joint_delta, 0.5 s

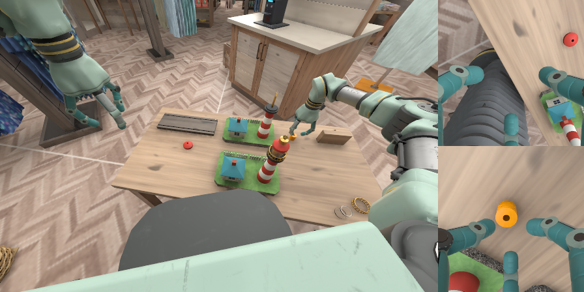R joints 82 57 -93 69 -119 95 -6, 536 -482 810, 0 1 -100, -98 20 1, 40, tips 0 -28 146, 24 14 146, -24 14 146. L joints 111 44 -86 107 -117 131 2, 444 220 1078, 0 1 -100, 96 -27 0, 68, tips 0 42 147, 37 -21 147, -37 -21 147. Torso joints 311. Base. Camera 101 -14 1339, 61 -10 -79, -17 -99 0

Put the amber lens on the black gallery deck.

R484484504458509480478499t500500500i501501500m499501500 L500500500500500500500499t500500500i500500500m500500500 B500500500
